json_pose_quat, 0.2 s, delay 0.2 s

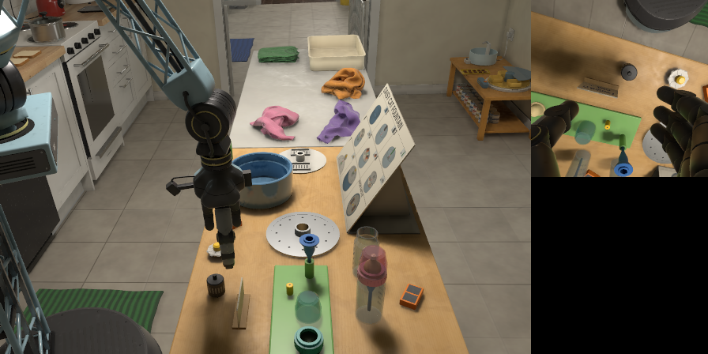R 490 -388 173, 0 0 -100, 19 98 0, 106, tips 0 -70 176, 30 60 178, 0 60 178, -30 60 178. Base. Camera 317 -1201 804, 27 82 -51, 94 -34 -5
{"arm": {"position": [0.490, -0.388, 0.173], "rotation": [0.000, -0.096, -0.995, 0.000], "gripper": 0.106, "thumb": [0.000, -0.070, 0.176], "index": [0.030, 0.060, 0.178], "middle": [0.000, 0.060, 0.178], "ring": [-0.030, 0.060, 0.178]}, "base": [0.000, 0.000, 0.000]}

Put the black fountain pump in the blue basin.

{"arm": {"position": [0.461, -0.362, 0.123], "rotation": [0.005, -0.131, -0.991, 0.000], "gripper": 0.076, "thumb": [0.000, -0.055, 0.176], "index": [0.030, 0.041, 0.178], "middle": [0.000, 0.041, 0.178], "ring": [-0.030, 0.041, 0.178]}}
